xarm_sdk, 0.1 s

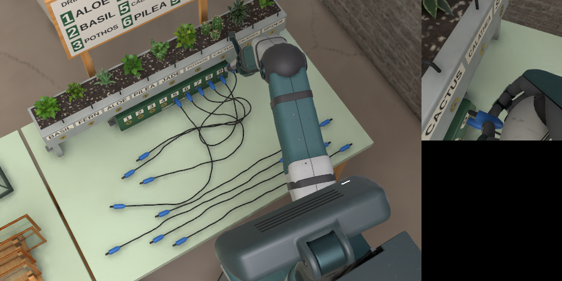R 673 -159 116, 46 48 -74, -2 -83 -56, 1, tips 19 34 106, 19 57 108, 6 44 63. Base. Camera -135 363 1684, 36 -20 -91, -50 -87 -1
arm.set_servo_cartesian([672.7, -158.9, 115.7, -143.2, -22.1, -17.1])
arm.set_gripper_position(11)
arm.move_thumb(18.6, 34.3, 105.8)
arm.move_index(18.5, 56.6, 107.7)
arm.move_middle(6.4, 44.4, 62.7)
base.move(0.0, 0.0, 0.0)

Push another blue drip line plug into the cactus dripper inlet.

arm.set_servo_cartesian([677.5, -159.8, 116.8, -143.1, -22.5, -16.9])
arm.set_gripper_position(0)
arm.move_thumb(20.5, 51.2, 95.9)
arm.move_index(22.5, 39.7, 96.7)
arm.move_middle(6.4, 44.4, 62.6)
base.move(0.2, 0.0, 0.0)
